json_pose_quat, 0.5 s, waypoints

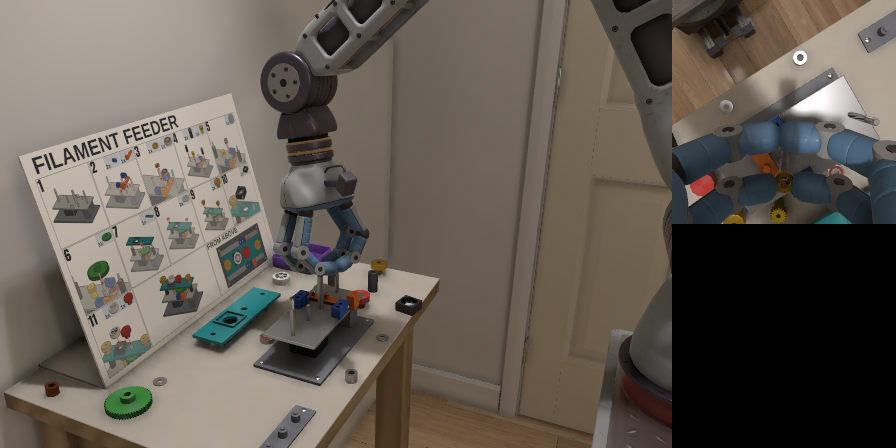R 744 73 113, -21 13 -97, 50 86 0, 0, tips 18 -9 130, 18 5 130, -18 12 130, -18 -13 130. Base. Camera 396 762 495, 41 -83 -37, -90 -44 -1
{"arm": {"position": [0.744, 0.073, 0.113], "rotation": [0.119, -0.258, -0.958, -0.033], "gripper": 0.000, "thumb": [0.018, -0.009, 0.130], "index": [0.018, 0.005, 0.130], "middle": [-0.018, 0.012, 0.130], "ring": [-0.018, -0.013, 0.130]}, "base": [0.000, 0.000, 0.000]}

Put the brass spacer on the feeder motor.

{"arm": {"rotation": [0.213, -0.253, -0.942, -0.061], "thumb": [0.018, -0.007, 0.129], "index": [0.018, 0.003, 0.129], "middle": [-0.018, 0.010, 0.129], "ring": [-0.018, -0.010, 0.129]}}
